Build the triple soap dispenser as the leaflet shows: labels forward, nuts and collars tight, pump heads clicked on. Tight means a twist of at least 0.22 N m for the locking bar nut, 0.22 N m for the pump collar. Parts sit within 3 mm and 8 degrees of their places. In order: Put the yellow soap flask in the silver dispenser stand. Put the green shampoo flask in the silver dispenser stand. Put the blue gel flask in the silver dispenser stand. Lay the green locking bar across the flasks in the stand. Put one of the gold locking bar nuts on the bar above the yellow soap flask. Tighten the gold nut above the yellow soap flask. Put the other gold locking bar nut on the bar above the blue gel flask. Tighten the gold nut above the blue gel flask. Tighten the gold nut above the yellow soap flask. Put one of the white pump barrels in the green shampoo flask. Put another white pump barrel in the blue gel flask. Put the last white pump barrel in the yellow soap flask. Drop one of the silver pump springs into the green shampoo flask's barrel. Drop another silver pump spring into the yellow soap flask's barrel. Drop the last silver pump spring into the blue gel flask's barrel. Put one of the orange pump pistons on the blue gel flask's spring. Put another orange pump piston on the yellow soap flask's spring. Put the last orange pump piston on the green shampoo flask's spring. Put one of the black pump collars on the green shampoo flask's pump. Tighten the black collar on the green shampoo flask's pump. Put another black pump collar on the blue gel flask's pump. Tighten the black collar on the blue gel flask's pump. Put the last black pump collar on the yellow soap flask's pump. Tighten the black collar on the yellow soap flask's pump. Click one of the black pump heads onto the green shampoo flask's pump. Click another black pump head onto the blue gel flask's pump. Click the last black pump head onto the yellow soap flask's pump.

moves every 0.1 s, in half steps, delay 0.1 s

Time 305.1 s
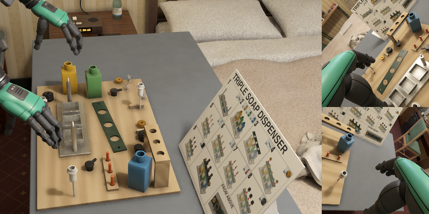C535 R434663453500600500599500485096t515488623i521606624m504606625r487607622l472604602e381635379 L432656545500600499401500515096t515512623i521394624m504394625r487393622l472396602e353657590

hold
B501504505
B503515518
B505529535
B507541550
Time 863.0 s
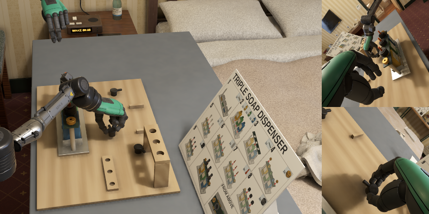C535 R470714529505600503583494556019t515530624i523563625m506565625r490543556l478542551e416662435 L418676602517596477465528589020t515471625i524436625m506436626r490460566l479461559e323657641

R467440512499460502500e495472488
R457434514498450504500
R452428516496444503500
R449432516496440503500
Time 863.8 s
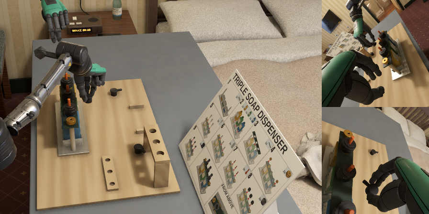C535 R452687536501600500521499598019t515530624i523563625m506565625r490543556l478542551e416655435 L418676602517596477465528589020t515471625i524436625m506436626r490460566l479461559e323657641

R450450519496438503500
R452460518496442503500
R458476516496450503500
R467488512497460501500
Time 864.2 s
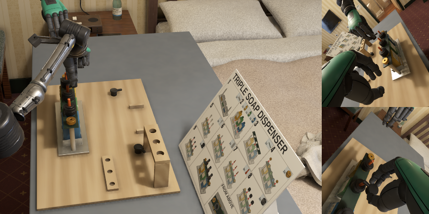C535 R441677540500600498478502597019t515530624i523563625m506565625r490543556l478542551e418652443 L418676602517596477465528589020t515471625i524436625m506436626r490460566l479461559e323657641

R478498507497472501500
R487504503498484499500
R495504502
hold
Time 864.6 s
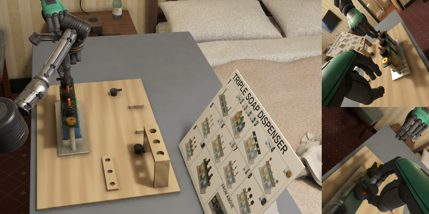C535 R437677541501600497461503592019t515530624i523563625m506565625r490543556l478542551e419653448 L418676602517596477465528589020t515471625i524436625m506436626r490460566l479461559e323657641

R500500500499500502500
hold
hold
R500500500502500501500
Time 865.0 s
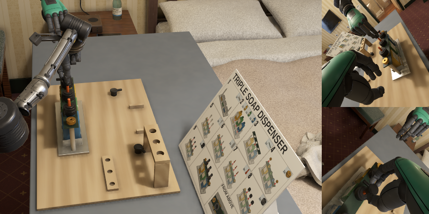C535 R437677541500600496460504592019t515530624i523563625m506565625r490543556l478542551e419653449 L418676602517596477465528589020t515471625i524436625m506436626r490460566l479461559e323657641

R501504498508502502500
R502508496513502505500
R502510496
R501510498
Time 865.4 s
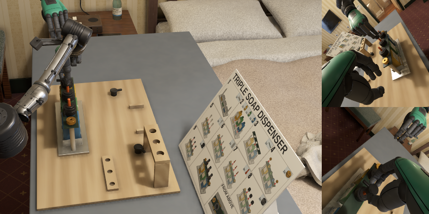C535 R437679541498600502461497592019t515530624i523563625m506565625r490543556l478542551e419655447 L418676602518596477465528589020t515471625i524436625m506436626r490460566l479461559e323657641

hold
hold
R500500500
hold
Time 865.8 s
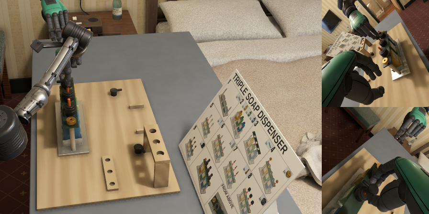C535 R437680541498600503461497592019t515530624i523563625m506565625r490543556l478542551e419657446 L418676602518596477465528589020t515471625i524436625m506436626r490460566l479461559e323657641

hold
hold
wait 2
R499504497504502502500t501514496i499494499m500493498
R499510497507504504500t501515495i499493498m500492497
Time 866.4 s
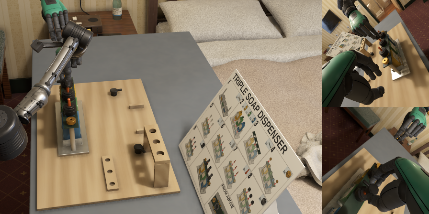C535 R437679541498600503461497592019t515530624i523563625m506565625r490543556l478542551e419657446 L418676602518596477465528589020t515471625i524436625m506436626r490460566l479461559e323657641

R501514498
R501516498t501515495
R502520501
R502522501
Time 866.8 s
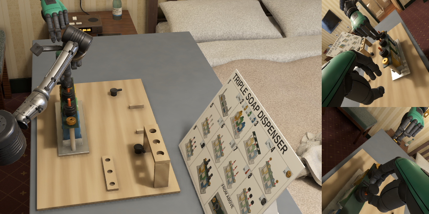C535 R437681541497600506463493593018t515530624i523562625m507565625r490543556l478542551e419658444 L418676602518596477465528589020t515471625i524436625m506436626r490460566l479461559e323657641

hold
hold
R504510497
R504506497
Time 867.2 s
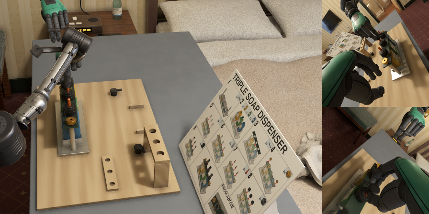C535 R437682541497600506463493593017t515532623i523562625m507565624r490543556l478542551e419659444 L418676602518596477465528589020t515471625i524436625m506436626r490460566l479461559e323657641

hold
hold
R501506498500500500500
hold
R504506497501500503500
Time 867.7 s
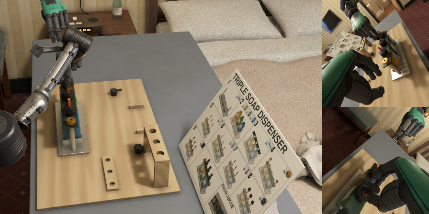C535 R437681541497600506463493592017t515532623i523562625m507565624r490543556l478542551e419659444 L418676602518596477465528589020t515471625i524436625m506436626r490460566l479461559e323657641

R505506496504500506500
R505504496508502511500
R505502494511502513500
R505500494513500514500
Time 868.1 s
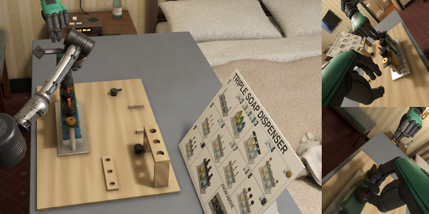C535 R437681541493599510463488592017t515532623i523562625m507565625r490543556l478542551e419661443 L418676602518596477465528589020t515471625i524436625m506436626r490460566l479461559e323657641

R505500496511500514500
R504498497510500512500
R502498496507500508500
R501500498
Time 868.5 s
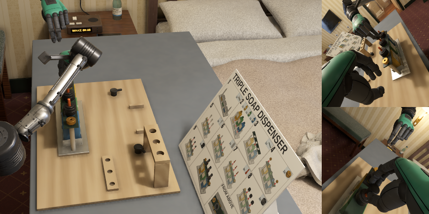C535 R438681540483597518465477591017t515532623i523562625m507565625r490543556l478542551e418665442 L418676602517596477465528589020t515471625i524436625m506436626r490460566l479461559e323657641

hold
hold
hold
R500500500502500501500
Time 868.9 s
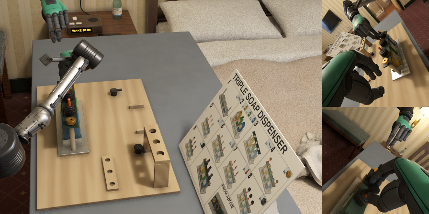C535 R438681540482596519466475591017t515532623i523562625m507565625r490543556l478542551e418665442 L418676602518596477465528589020t515471625i524436625m506436626r490460566l479461559e323657641

R499500497506500501500
R499500497508500502500
R499500497510500503500
R500500500508500502500
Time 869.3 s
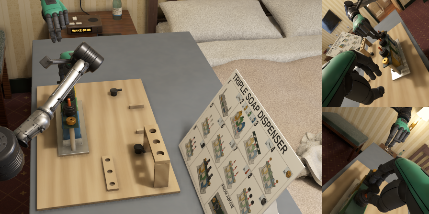C535 R438681540481595523466471589017t515531623i523562625m507565625r490543556l478542551e418667441 L418676602518596477465528589020t515471625i524436625m506436626r490460566l479461559e323657641

R500500500508502502500
hold
R498500499502500501500
hold
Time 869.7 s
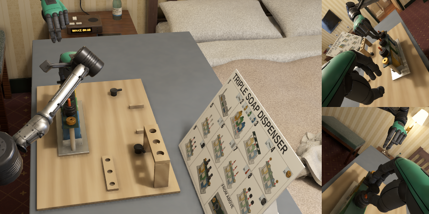C535 R438681540480594528467467588017t515531623i523562625m507565625r490543556l478542551e417669439 L418676602517596477465528589020t515471625i524436625m506436626r490460566l479461559e323657641

R500500500
hold
hold
Rt502515495i499492497m499490496
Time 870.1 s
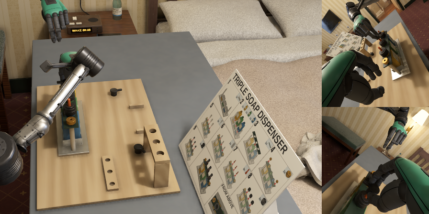C535 R438681540480594528467467588017t515531623i523562625m507565625r490543556l478542551e417669439 L418676602518596477465528589020t515471625i524436625m506436626r490460566l479461559e323657641

R499500502t502517495i499491497
R499504502502502501500
R500510500
R498514499500500500500m500490496
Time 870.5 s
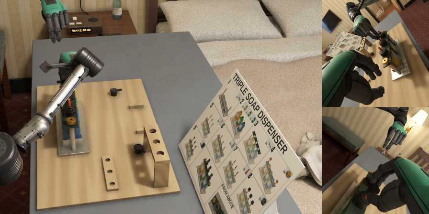C535 R438681541480594529468466588017t515532623i524562625m506565625r490543556l478542551e417669439 L418676602518596477465528589020t515471625i524436625m506436626r490460566l479461559e323657641

R500516500e499500497
R500520500e498500495
R500522500
R500520500
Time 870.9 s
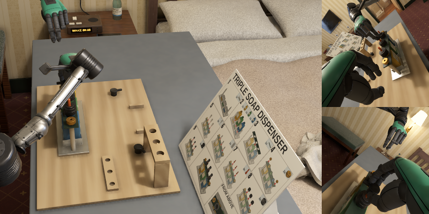C535 R437682540480594529467466588017t515532623i524562625m507565624r490543556l478542551e417669438 L418676602518596477465528589020t515471625i524436625m506436626r490460566l479461559e323657641

hold
hold
R502510501
R504506502497500501500
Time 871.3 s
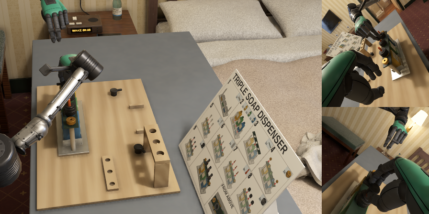C535 R437683540480594529467466588017t515532623i524562625m507565624r490543556l478542551e417669438 L418676602518596477465528589020t515471625i524436625m506436626r490460566l479461559e323657641

R502502501
R500500500
R500500500498500499500
hold
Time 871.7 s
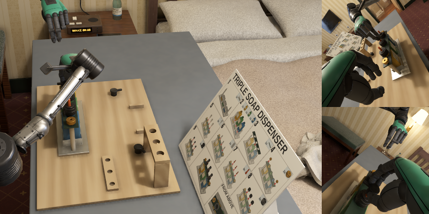C535 R438683541480594528467466588017t515532624i524562625m507565624r490543556l478542551e417669439 L418676602517596477465528589020t515471625i524436625m506436626r490460566l479461559e323657641

Rt501511497i498494498m499492497
Rm499492498
R500500500
Rt501509498i499495499m500495498
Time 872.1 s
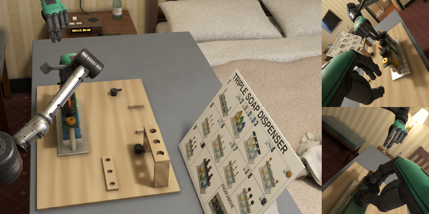C535 R438682541480594528467467588017t515531624i523562625m506565625r490543556l478542551e417669439 L418676602518596477465528589020t515471625i524436625m506436626r490460566l479461559e323657641

Rt500503499i500499499m500499499
Rt500499500i500501500m500501500
Rt500499500i500501500m500501500
Rt500498500i500502500m500502500
Rt500498500i500502500m500503500
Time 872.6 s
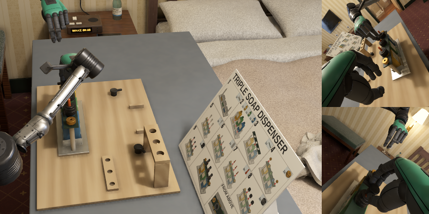C535 R438682541480594528467467588021t515529624i523564625m506566625r490543556l478542551e417669439 L418676602518596477465528589020t515471625i524436625m506436626r490460566l479461559e323657641

Rt500496500i500504500m500505500
Rt500496500i500504500m500503500r500499502l500499501
Rt500496500i500504500r500500504
Rr500499503l501498505
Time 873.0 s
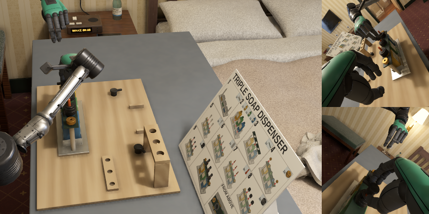C535 R438683541480594528467467588029t515525624i523568625m506571625r490542557l478541552e417669439 L418676602517596477465528589020t515471625i524436625m506436626r490460566l479461559e323657641

Rr500499506l501499503
hold
Ri500501501r500499505l500500502
Rr500500502
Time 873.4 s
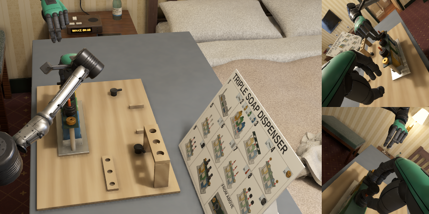C535 R438683541480594528467467588032t515524624i523570625m506571625r490541563l478540555e417669439 L418676602518596477465528589020t515471625i524436625m506436626r490460566l479461559e323657641

Rr500500502
R498498499t500499501l501500502 L500500500500498500500t500503500i500497500m500497500
R499490497 L504502497500492500500t500508500i500492500m500492500
R499480493500502500500 L509506496500484500500
R503474477501504498500l500500502 L515512492500472500500
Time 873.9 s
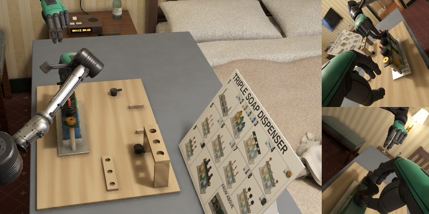C535 R438681540480594528467467589033t514523625i523571626m506571625r490541566l479539558e417668439 L419677602518596478461528588030t515476625i524430625m506430626r490460566l479461559e323657641

R504472457500506496500l500500501 L522518491499460502500
R506476431499512493500 L529522488499448502500
R508484410499516493500e465490419 L534526486499440502500
R511492395499516493500e454492411 L535528484499436502500
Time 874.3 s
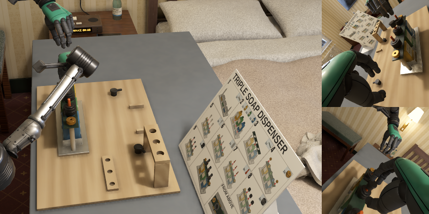C535 R439676529486595529472468591033t514523625i523571626m506571625r490541566l479539559e415667431 L425681600523596484435527571036t515479625i524428625m506428626r490460566l479461559e319658641

R512496389499516493500e445496411 L537528485499436502500
R510500388497518492500e437496416 L537526485500436500500
R510502388497518492500e434496423 L540528484500436500500
R512500389497518492500e430492430 L540526484500436500500
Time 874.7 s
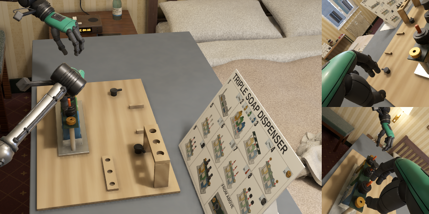C535 R442676506495595529483470594033t514523625i523571626m506571625r490541566l479539559e403666412 L433687598527596495410527534036t515479625i524428625m506428626r490460566l479461559e319659641

R513502392497518492500e432490440 L540528484500436500500
R511500404497516492500 L541526485500434500500
R508500419498512495500 L542526488500434500500
R505500442497508496500 L544526489501434498500e601476478
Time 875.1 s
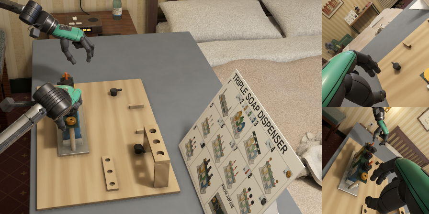C535 R444676484505596529493472596033t514523625i523571626m506571625r490541566l479539559e388664399 L441693595525597506404526490036t515479625i524428625m506428626r490460566l479461559e332656640

R503500463496506498500 L544528489501434498500
R502500483 L542526488500434500500
L542528488500436500500
R500500500500500500500 L543528491500436500500e608498434
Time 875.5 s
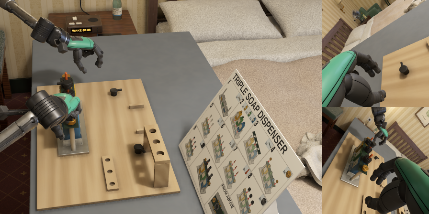C535 R445676477507596527496473596033t514523625i523571626m506571625r490541566l479539559e382662395 L450699593521597515419526447036t515479625i524428625m506428626r490460566l479461559e354653634

L541528490500434500500e600502428
R500498500 L541526490501434498500e596510419
L541528490501436498500e583516417
L540530492500436500500
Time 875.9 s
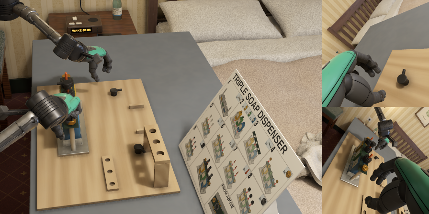C535 R445676477507596527496473596033t514523625i523571626m506571625r490541566l479539559e383663395 L458705591512597522452526416036t515479625i524428625m506428626r490460566l479461559e375653619

L540524492501438498500
L534524491501446498500
L528520494501456498500
L520514497501468498500
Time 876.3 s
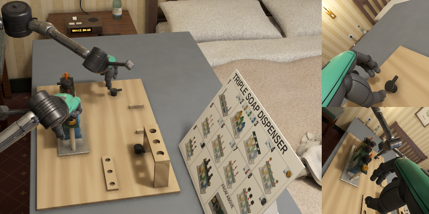C535 R445676477507596527496473596033t514523625i523571626m506571625r490541566l479539559e383663395 L466711589503597525491525404036t515479625i524428625m506428626r490460566l479461559e389659600

L512508499501480498500
hold
L502500501500498500500
hold
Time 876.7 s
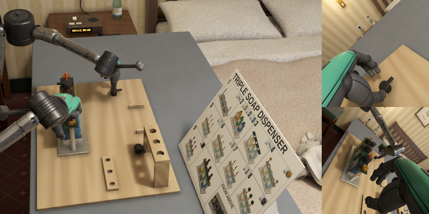C535 R445676477507596527496473596033t514523625i523571626m506571625r490541566l479539559e383663395 L468712589500597525504525403036t515479625i524428625m506428626r490460566l479461559e393662591

hold
L500508500t500499500i500502500m500501500
L500516500
L500526500
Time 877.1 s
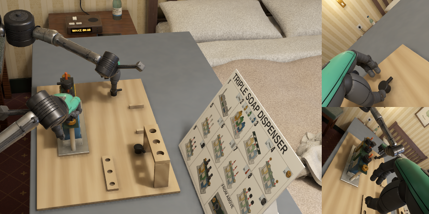C535 R445676477507596527496473596033t514523625i523571626m506571625r490541566l479539559e383663395 L468713589500597525504525403035t515478625i524429625m506428626r490460566l479461559e393662590

L501528498t500499500
L500524500501500498500
L500516500
hold
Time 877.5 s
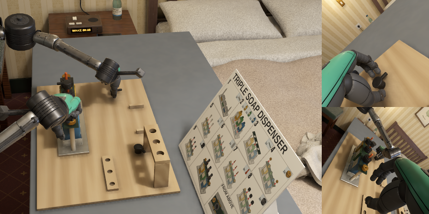C535 R445676477507596527496473596033t514523625i523571626m506571625r490541566l479539559e383663395 L469719589500597526504526403033t515477625i524430625m506429626r490460566l479461559e394665590

hold
Lt500497500i500503500m500504500
Lt500495500i500505500m500506500
Lt500495500m500506499
Lt500495500i500505500m500506499
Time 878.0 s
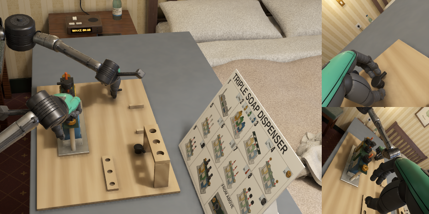C535 R445676477507596527496473596033t514523625i523571626m506571625r490541566l479539559e383663395 L469719589500597526504526403027t515475625i524432625m506432626r490460566l479461559e394666589

Lt500495500i500505500m500506500
Lt500500499i500505500m501500500
Lt500501499i500505500m500499499
Lt500497499i499501500m500503499
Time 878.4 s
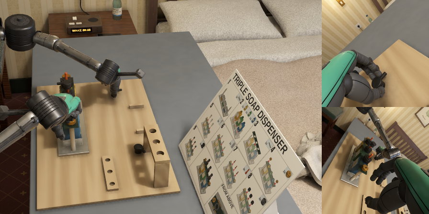C535 R445676477507596527496473596033t514523625i523571626m506571625r490541566l479539559e383663395 L469719589500597526504526403020t515472625i524438626m507436626r490460566l479461559e394666589

Lt501490499i499501499m499506499r500500499
L498500499t501487498i499502499m500507499r500500497l500500497
Li499504499
Lm500506497r500500497l501500497
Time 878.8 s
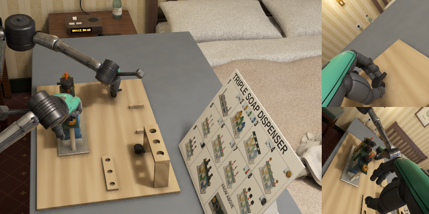C535 R445676477507596527496473596033t514523625i523571626m506571625r490541566l479539559e383663395 L469719589500597526504526403018t516471625i524438625m506436626r490460565l479461558e394666589

Lt500490497i499505498m499507497r500500497l501499498
Ll501499498
Lt500489497r500500497l500500498
Ll500500498
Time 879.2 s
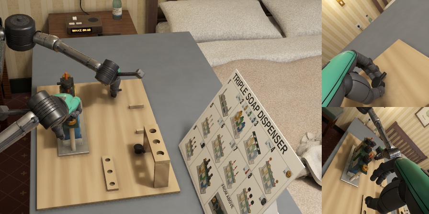C535 R445676477507596527496473596033t514523625i523571626m506571625r490541566l479539559e383663395 L469719589500597526504526403018t516471625i523439625m506436626r490460561l479460555e394666589

Lr500499497l500500498
Lt500488497m500507497l500499498
L499494502r500499498
L499490502r500499498l500499499
